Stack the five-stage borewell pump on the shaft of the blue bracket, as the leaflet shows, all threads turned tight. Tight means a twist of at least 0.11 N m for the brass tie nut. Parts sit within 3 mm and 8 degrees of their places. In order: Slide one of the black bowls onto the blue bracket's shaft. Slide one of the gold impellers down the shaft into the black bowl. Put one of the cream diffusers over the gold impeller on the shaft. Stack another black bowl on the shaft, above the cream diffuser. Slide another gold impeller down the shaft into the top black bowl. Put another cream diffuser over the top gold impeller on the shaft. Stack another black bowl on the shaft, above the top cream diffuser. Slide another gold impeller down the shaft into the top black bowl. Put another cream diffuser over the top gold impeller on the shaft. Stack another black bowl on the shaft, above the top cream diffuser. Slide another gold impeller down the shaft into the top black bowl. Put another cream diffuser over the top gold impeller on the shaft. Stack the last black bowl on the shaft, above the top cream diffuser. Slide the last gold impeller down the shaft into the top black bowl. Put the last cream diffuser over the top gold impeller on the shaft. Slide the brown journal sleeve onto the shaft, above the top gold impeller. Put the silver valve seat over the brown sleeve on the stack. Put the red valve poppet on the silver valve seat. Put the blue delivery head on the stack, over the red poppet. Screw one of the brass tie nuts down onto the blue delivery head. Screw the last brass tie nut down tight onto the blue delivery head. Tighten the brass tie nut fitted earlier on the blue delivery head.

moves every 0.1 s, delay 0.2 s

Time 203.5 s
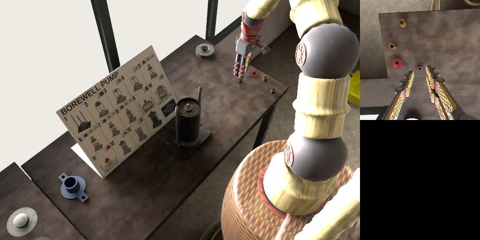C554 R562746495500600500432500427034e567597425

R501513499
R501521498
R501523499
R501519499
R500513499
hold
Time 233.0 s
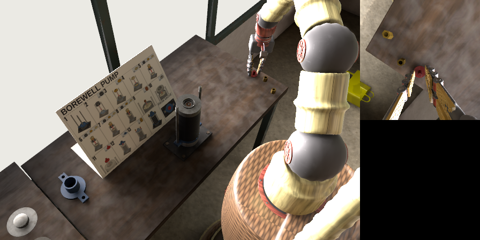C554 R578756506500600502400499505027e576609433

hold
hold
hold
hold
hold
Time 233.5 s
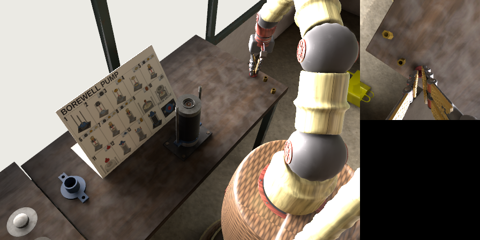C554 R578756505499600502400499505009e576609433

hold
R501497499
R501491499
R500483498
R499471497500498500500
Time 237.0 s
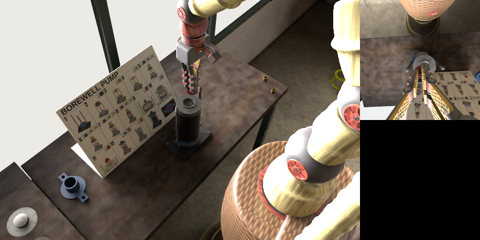C554 R505689421501600499432500427008e558555358

R500512498500499501500
R501505500
hold
hold
hold
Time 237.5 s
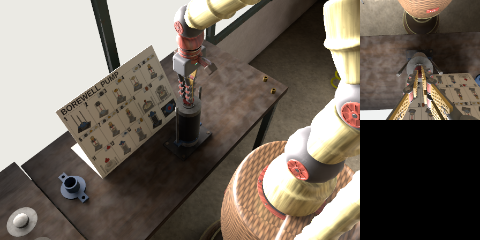C554 R503696419500600499432499426008e554557361

hold
R502499500
hold
R502499500
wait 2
R501504500
R501508500501500500500
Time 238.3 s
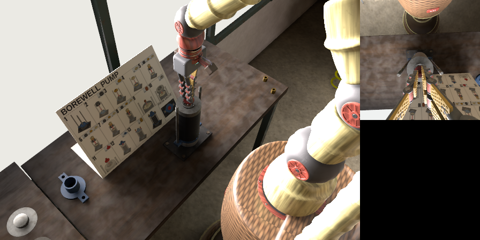C554 R503696419500600499432499426008e554557361

R501510500
R501507500
R501504499
hold
hold
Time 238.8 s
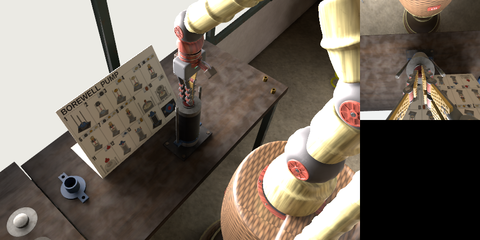C554 R503700420500600500432500426008e553558363

hold
R501499500500500500513
hold
hold
hold
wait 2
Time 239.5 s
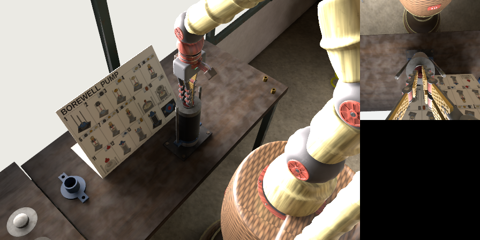C554 R503700420500600500432500426014e552558363

R501495499
R501489499
R501483500
R501478500
R501479500
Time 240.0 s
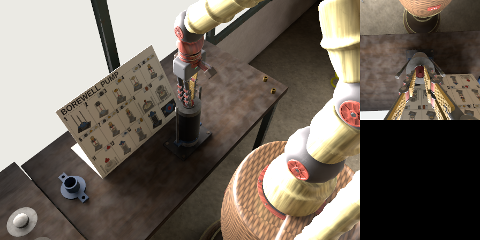C554 R503699420500600500432500426022e553557362

R501483500
R501490499
R501495500
hold
hold
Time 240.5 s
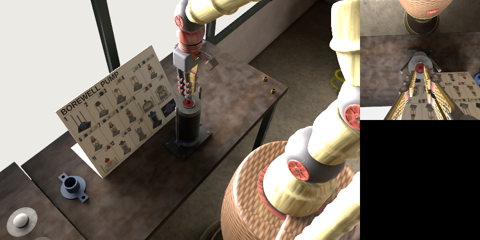C554 R503691420500600500432500426022e556555358

R495496497500501500540
R488493493500501500540
R477489488500502500540
R468487483500502500540
R459484479500503500540
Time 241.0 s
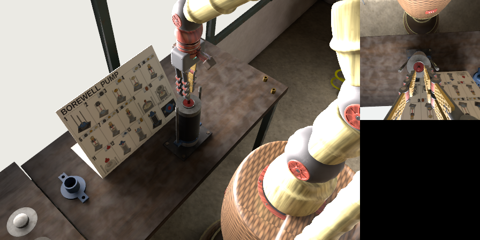C554 R501690419500600500432500427022e556555358

R454485477500503500540
R452490476500503501500
R453498477499503501500
R455511477499503501500
R456521478499503501500
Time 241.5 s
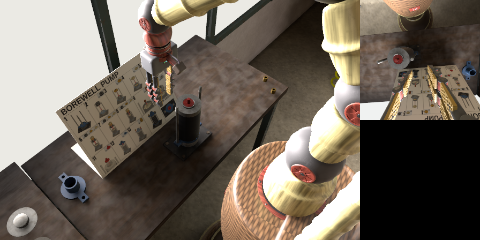C554 R483684410501600500429501430042e550555357

R457529478500503501500
R457532479500503501500
R458533479500503501500
R458533479499504502500
R458532479499504502500
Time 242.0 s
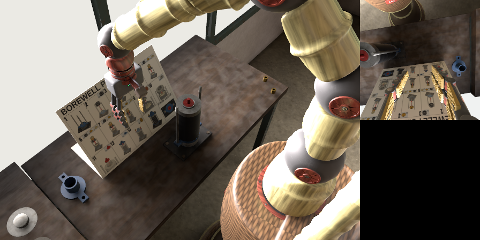C554 R457694397502600500425501434063e532562360

R459533479500503502500
R458533479500503502500
R458533479500503501500
R458532479500503501500
R458533479500503502500
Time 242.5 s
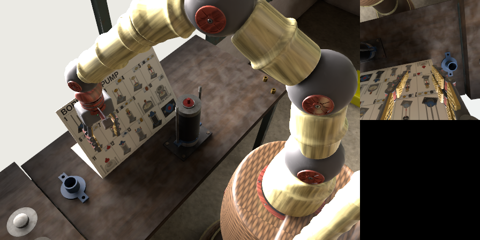C554 R436711386501600500421501439063e512574360

R458532480500503502500
R460531481500503502500
R463528482500503502500
R469526485499503501500
R475522488
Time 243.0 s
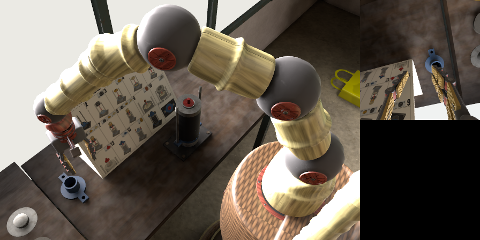C554 R414728375501600501417501444063e492590358

R482519492500501501500
R490514495500501502500
R496509498
R500504500
hold
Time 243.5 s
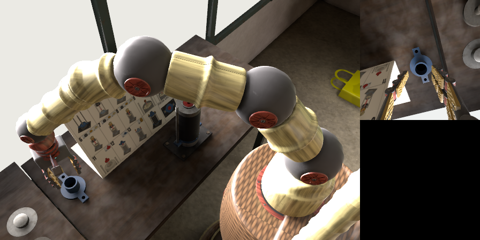C554 R402740369501600500416501446063e482603356

hold
hold
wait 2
R502498501
hold
hold
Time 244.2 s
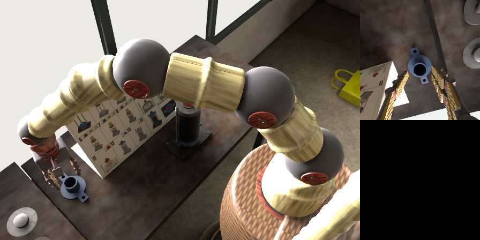C554 R402741369500600500415500447063e482603356

hold
R502504499
R502511499
R502519499
R501520500
R501517500
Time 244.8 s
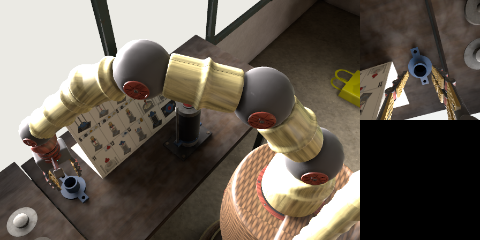C554 R402743369500600500415500447063e481605356

R501510501
R502504500
R502500500
hold
hold
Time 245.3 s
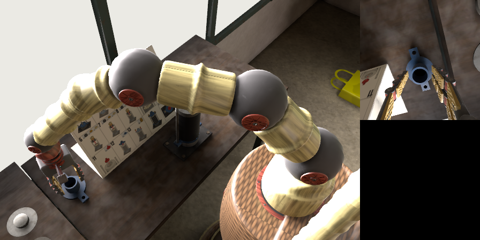C554 R402752369500600500415500447063e479610356

R501498501500500501460
R501498501500500501460
R501498500500500500460
hold
R501498500
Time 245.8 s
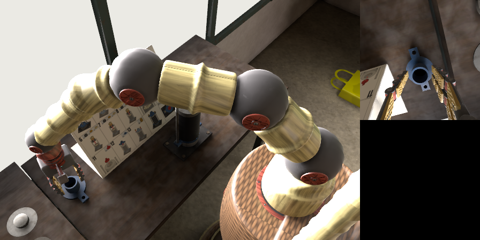C554 R402752369499600500415499447063e479610356

R502498500500500500460
R502498500500500500460
R502498500500500501460
R501498500500500501490
R501498500500500500490
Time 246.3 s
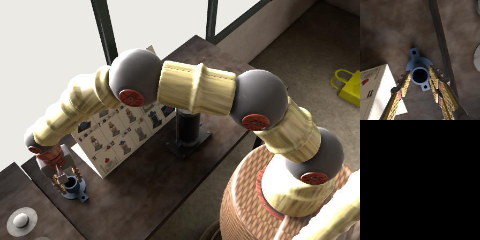C554 R402752369500600500415500447047e479610356

R501498500500500500490
hold
R502494500
R501487500
R501474501
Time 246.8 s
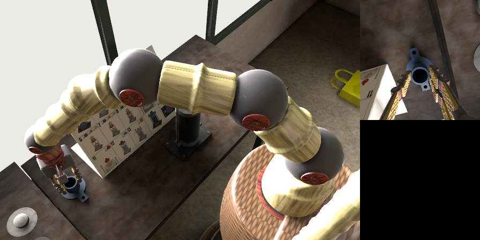C554 R402752369500600500416500446046e479610356

R500460501
R501448501
R501441500
R501438500
R502440500
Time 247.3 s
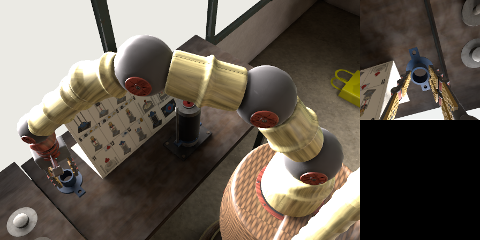C554 R402736369499600500416500446046e483601355

R504444502
R508449505500499500500
R513454507500496500500
R517459509500490500500
R522464512500486499500
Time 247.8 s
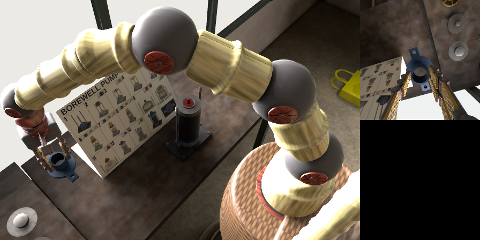C554 R403712370499600500416499446046e493586354

R529468515500483499500
R534472519500482499500
R539477521500482500500
R542481523500481500500
R544483524500480499500
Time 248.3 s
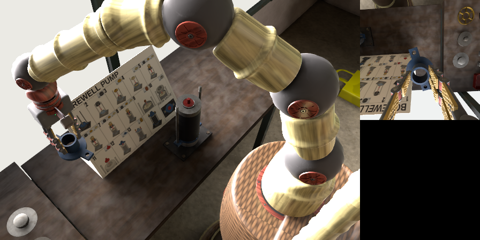C554 R417695377499600500433500425046e506574356

R546483524500480499500
R546484525501480499500
R546484525501480499500
R546483525500479499500
R546484525500479499500
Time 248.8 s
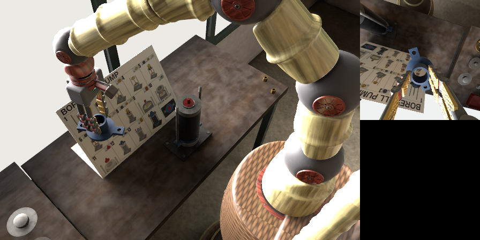C554 R438688389499600500463500407046e523564358

R547484525500480499500
R547485525501480499500
R546485525501480499500
R547487526500479499500
R547490526500479499500
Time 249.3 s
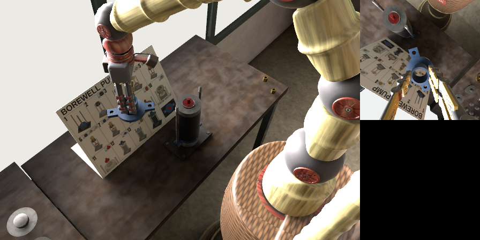C554 R461681402499600500498500400046e539558358

R547494526500480499500
R547499526501480499500
R544502524501481499500
R540503522501483500500
R534502518500486500500
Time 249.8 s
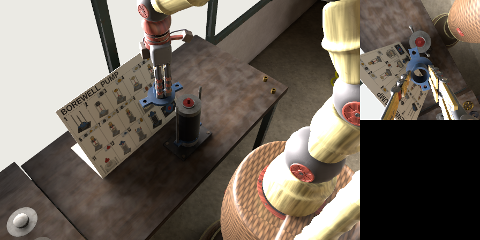C554 R484679415499600500533500406046e552554357

R528502515500488499500
R520502511501491499500
R513503507501495499500
R508502503
R504499501500499500500
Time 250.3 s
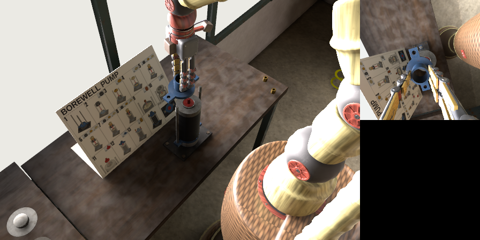C554 R498681423499600500553501415046e557554358

hold
R501497500500500500500
R501497499
hold
hold
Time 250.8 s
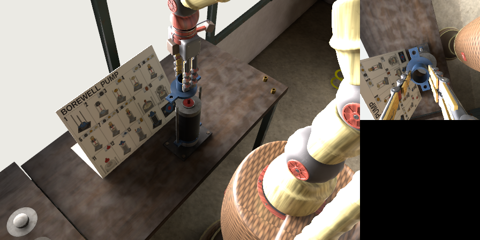C554 R499682424500600500554501416046e557554358

hold
hold
R501497499
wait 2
R504499496
R507501493
R510503491
R510502491499500500500
R508505493
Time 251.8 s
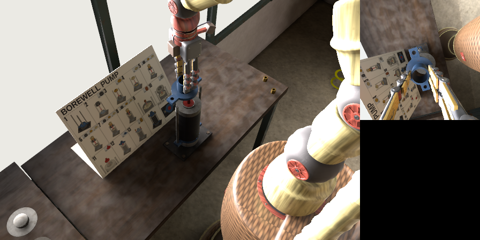C554 R500683422500600500553500415046e557554357

R505508495
R502512498
R501514499
R501516499
R501515499500499501500
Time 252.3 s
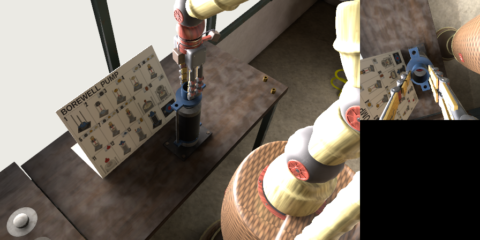C554 R503688419500600499553500415046e558555357

R502511499
R502506499
R501501499
hold
hold
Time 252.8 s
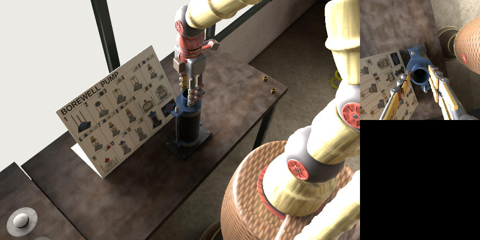C554 R503696419499600499554500416046e555557361

R501500500500500500510
hold
R501499499
hold
hold
hold
